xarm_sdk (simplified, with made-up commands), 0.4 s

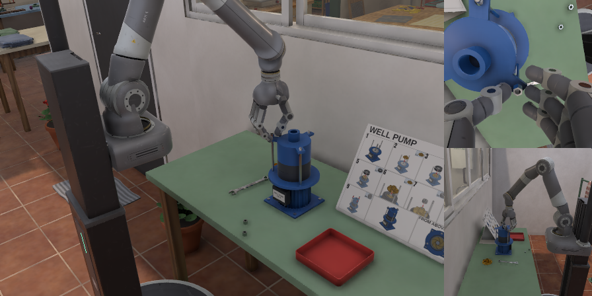R 470 -174 264, -1 0 -100, -95 30 1, 18, tips 0 -22 176, 30 19 178, 0 20 179, -30 19 178. Camera -330 -1245 891, 44 78 -45, 85 -53 -8
arm.set_servo_cartesian([469.8, -174.0, 263.6, 179.7, -0.1, -107.6])
arm.set_gripper_position(102)
arm.move_thumb(0.0, -21.6, 175.5)
arm.move_index(30.3, 18.8, 177.6)
arm.move_middle(0.0, 19.9, 178.5)
arm.move_ring(-30.3, 18.9, 177.7)

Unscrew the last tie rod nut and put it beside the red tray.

arm.set_servo_cartesian([469.4, -174.1, 263.7, 179.7, 0.0, -108.0])
arm.set_gripper_position(80)
arm.move_thumb(0.0, -18.6, 175.5)
arm.move_index(30.3, 16.8, 177.6)
arm.move_middle(0.0, 15.9, 177.5)
arm.move_ring(-30.3, 15.9, 177.7)
